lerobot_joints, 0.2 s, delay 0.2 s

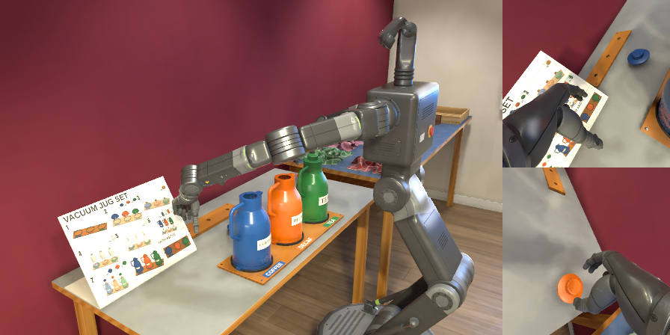R joints 68 48 -92 50 126 -43 -63, 573 -371 100, 0 0 -100, 71 70 0, 62, tips 15 9 124, 24 85 125, 6 86 125, -10 40 66, -21 39 60. L joints 81 68 -110 51 145 -48 -73, 485 571 164, 0 0 -100, -86 51 0, 92, tips 15 6 125, 23 -101 125, 6 -100 125, -10 -41 66, -21 -39 59. Torso joints 364. Base. Camera -452 1506 811, 56 -76 -33, -81 -58 -2
{"right_j1.pos": 68.4, "right_j2.pos": 47.5, "right_j3.pos": -92.2, "right_j4.pos": 50.5, "right_j5.pos": 126.0, "right_j6.pos": -42.9, "right_j7.pos": -62.9, "right_grip.pos": 64, "right_thumb_x.pos": 14.8, "right_thumb_y.pos": 8.5, "right_thumb_z.pos": 124.0, "right_index_x.pos": 24.1, "right_index_y.pos": 85.2, "right_index_z.pos": 125.0, "right_middle_x.pos": 6.4, "right_middle_y.pos": 85.6, "right_middle_z.pos": 124.9, "right_ring_x.pos": -9.7, "right_ring_y.pos": 40.3, "right_ring_z.pos": 66.3, "right_little_x.pos": -21.0, "right_little_y.pos": 38.8, "right_little_z.pos": 59.7, "left_j1.pos": 81.4, "left_j2.pos": 68.4, "left_j3.pos": -110.0, "left_j4.pos": 50.6, "left_j5.pos": 145.3, "left_j6.pos": -48.2, "left_j7.pos": -72.9, "left_grip.pos": 96, "left_thumb_x.pos": 15.2, "left_thumb_y.pos": 6.5, "left_thumb_z.pos": 124.5, "left_index_x.pos": 23.3, "left_index_y.pos": -100.6, "left_index_z.pos": 125.3, "left_middle_x.pos": 5.9, "left_middle_y.pos": -100.3, "left_middle_z.pos": 125.5, "left_ring_x.pos": -9.6, "left_ring_y.pos": -40.6, "left_ring_z.pos": 65.6, "left_little_x.pos": -21.3, "left_little_y.pos": -39.3, "left_little_z.pos": 59.3, "t1.pos": 363.5, "forward.pos": 0.0, "left.pos": 0.0, "turn_left.pos": 0.0}

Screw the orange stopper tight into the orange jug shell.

{"right_j1.pos": 67.6, "right_j2.pos": 46.7, "right_j3.pos": -91.6, "right_j4.pos": 49.0, "right_j5.pos": 126.5, "right_j6.pos": -43.1, "right_j7.pos": -64.0, "right_grip.pos": 65, "right_thumb_x.pos": 14.9, "right_thumb_y.pos": 8.2, "right_thumb_z.pos": 124.0, "right_index_x.pos": 24.1, "right_index_y.pos": 85.4, "right_index_z.pos": 125.0, "right_middle_x.pos": 6.4, "right_middle_y.pos": 85.8, "right_middle_z.pos": 124.9, "right_ring_x.pos": -9.8, "right_ring_y.pos": 40.4, "right_ring_z.pos": 65.6, "right_little_x.pos": -20.8, "right_little_y.pos": 38.7, "right_little_z.pos": 59.8, "left_j1.pos": 81.4, "left_j2.pos": 68.3, "left_j3.pos": -110.0, "left_j4.pos": 50.5, "left_j5.pos": 145.3, "left_j6.pos": -48.3, "left_j7.pos": -72.9, "left_grip.pos": 96, "left_thumb_x.pos": 15.1, "left_thumb_y.pos": 6.6, "left_thumb_z.pos": 124.5, "left_index_x.pos": 23.4, "left_index_y.pos": -99.8, "left_index_z.pos": 125.9, "left_middle_x.pos": 5.9, "left_middle_y.pos": -100.7, "left_middle_z.pos": 125.4, "left_ring_x.pos": -9.6, "left_ring_y.pos": -40.6, "left_ring_z.pos": 64.9, "left_little_x.pos": -21.3, "left_little_y.pos": -39.6, "left_little_z.pos": 59.4, "t1.pos": 363.5, "forward.pos": 0.2, "left.pos": -0.1, "turn_left.pos": 0.0}
